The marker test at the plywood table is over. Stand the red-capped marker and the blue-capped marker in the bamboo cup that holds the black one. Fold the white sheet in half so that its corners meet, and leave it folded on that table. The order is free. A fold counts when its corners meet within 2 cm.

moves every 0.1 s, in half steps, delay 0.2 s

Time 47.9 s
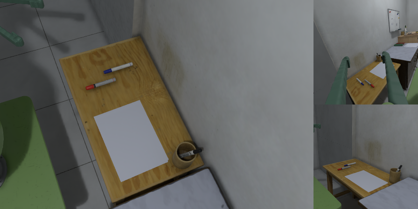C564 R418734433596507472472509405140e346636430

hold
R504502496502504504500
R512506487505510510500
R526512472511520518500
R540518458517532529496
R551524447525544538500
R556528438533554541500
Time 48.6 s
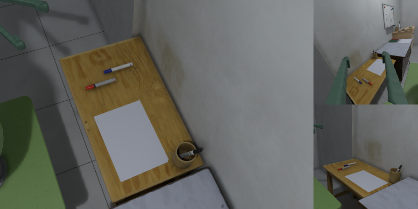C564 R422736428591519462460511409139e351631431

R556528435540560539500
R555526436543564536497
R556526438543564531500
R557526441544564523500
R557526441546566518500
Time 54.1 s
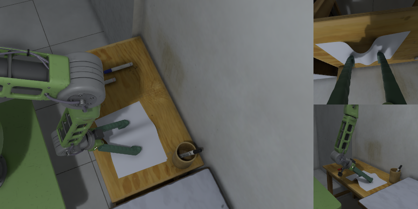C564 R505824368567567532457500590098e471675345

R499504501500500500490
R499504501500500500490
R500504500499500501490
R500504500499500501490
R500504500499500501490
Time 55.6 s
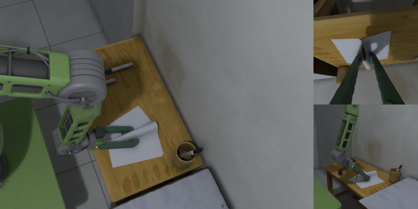C564 R505824368566568531457500590029e472673346

R500496500499500501490
R500492500500500500491
R500488500500500500493
hold
R501498501500500500495
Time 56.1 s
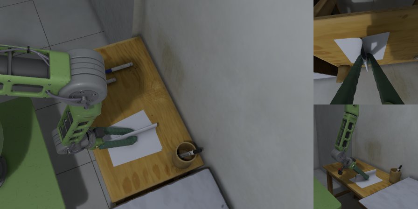C564 R505823368566568531457500590005e472672346

hold
hold
R500492500
R501482499496502499500
R501464499491500498500
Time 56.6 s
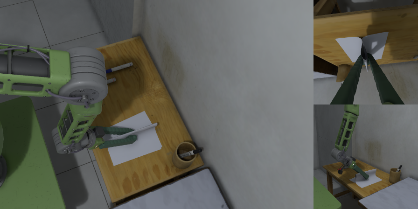C564 R505822368566568531457500590001e472671346

R500448500487500496500
R500434500483500492500
R499428504475500488500
R499436507465502485500
R496448510458502484500
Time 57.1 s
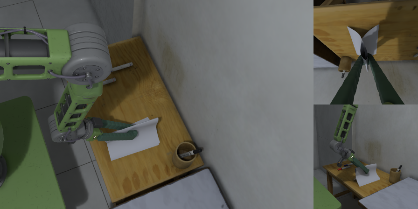C564 R505808368569569523457513589001e474660354

R494466516457502482500
R492486517455504481500
R487516526455504481500
R483540536458504484500
R479554541467502486500
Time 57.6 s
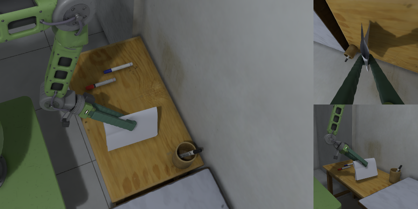C564 R504798372579561497463552577001e461654386

R478560542477502490500
R478558542488502495500
R478552542496500499500
R481542539
R483530536499498501500
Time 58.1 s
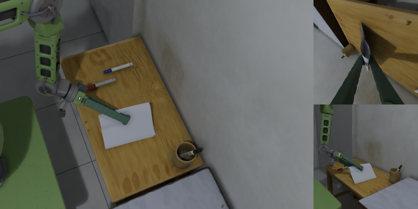C564 R498813384585550482471571564001e436675406

R488518525
R495510514501500501519
R499504507501500501500
hold
R499500501
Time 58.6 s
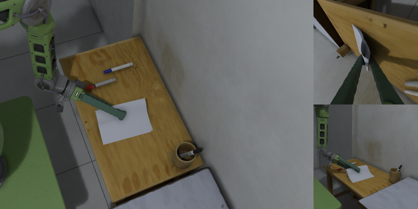C564 R495820391585550482471572563001e427682409

hold
R500500500
hold
hold
hold
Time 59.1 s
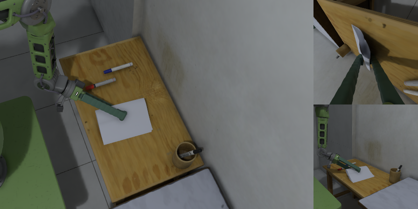C564 R495820391585550482470572563020e427681409

hold
R490496505
R478488512501500501504
R462478525504500501500
R444470535506500503508
R430466544513500504500
R425466556523498505514
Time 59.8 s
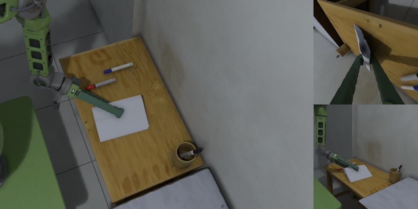C564 R490817394584551484470570564020e423678413

R428474567541496508500
R430486577557494514508
R433502583566494522500
R440514581566496528503
R459528563551500527500
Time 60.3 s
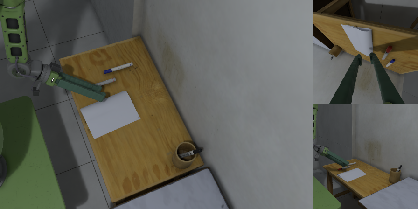C564 R470809410580559504463545581039e410665425

R478540539534502520500
R491534519519502512500
R499520507
R501510501
hold
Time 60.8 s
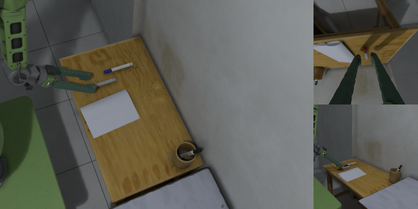C564 R460816425568567529459501591042e412668423

hold
hold
R500508500
R500520500
R501526499
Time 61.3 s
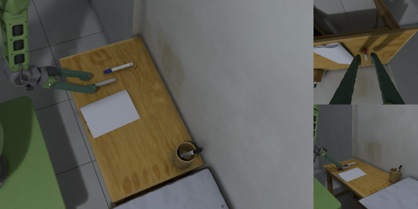C564 R460818425568567530459500591042e413669422

R500526497
R499520499
R499512501
hold
R500502500501500501460
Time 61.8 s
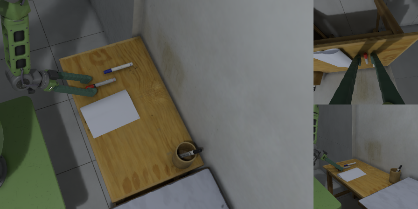C564 R460824425568567530459501591042e412674421

R500502500501500501460
hold
hold
hold
hold
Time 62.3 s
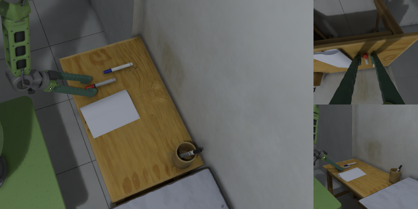C564 R460824425568567531459500591041e413675420

R500502503500500500500
hold
hold
hold
hold
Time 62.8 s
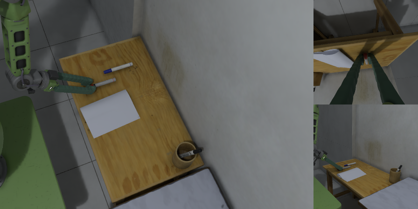C564 R460824425568567531459500591016e413675420

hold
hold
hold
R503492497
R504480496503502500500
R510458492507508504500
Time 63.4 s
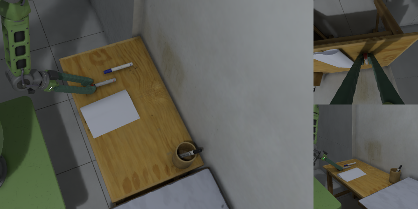C564 R460824425568567530459500591016e413675420

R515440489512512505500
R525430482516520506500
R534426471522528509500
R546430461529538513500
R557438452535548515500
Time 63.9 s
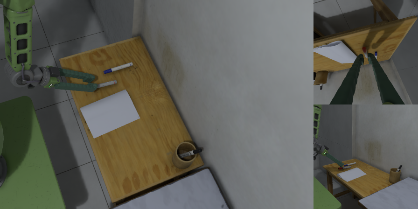C564 R463811422568567530468490594017e419663421

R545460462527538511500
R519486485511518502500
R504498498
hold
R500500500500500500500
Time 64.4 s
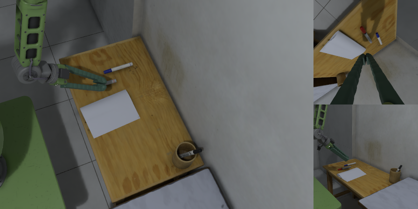C564 R474798413569569524501466594000e433649416

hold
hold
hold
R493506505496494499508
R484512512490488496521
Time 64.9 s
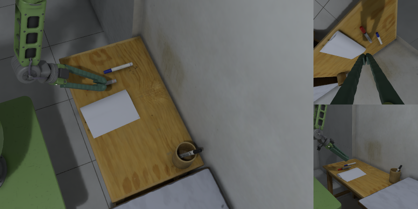C564 R474798413569568524501466594000e433649416

R470524524483480492500
R458536532474470490537
R451548536470466486500
R454556536470466486540
R466556529476474491534
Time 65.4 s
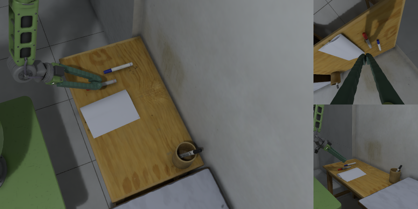C564 R468803417569568526484479597001e424654420

R484548518486482495500
R495532509493490499500
R500518503
R501508501
hold
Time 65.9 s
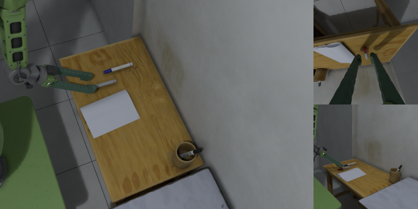C564 R460816424569567527463500593042e412668423

R500500500
hold
R500502500
R500510500
R500518500
R500524500
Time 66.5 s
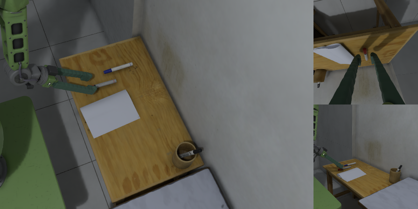C564 R460818424569567527463500593042e412668423

R500528500
R500520500
R500510500500498500500
R500504500
R500502500500500500500
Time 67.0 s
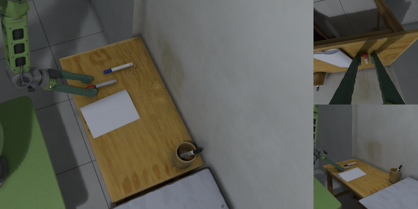C564 R461824424569567527463500593042e411674421

hold
R500502500500500500460
R500502500500500500490
R500502500500500500490
R500502500500500500490
hold
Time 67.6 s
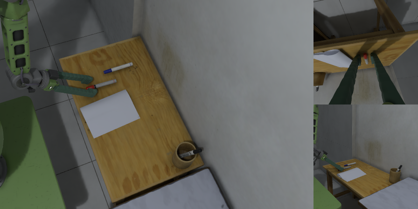C564 R461824424569567528463500593042e411675421

R500502500500500500490
R500502500500500500490
R500502500500500500490
R500502500500500500490
hold
R501502501499500501472
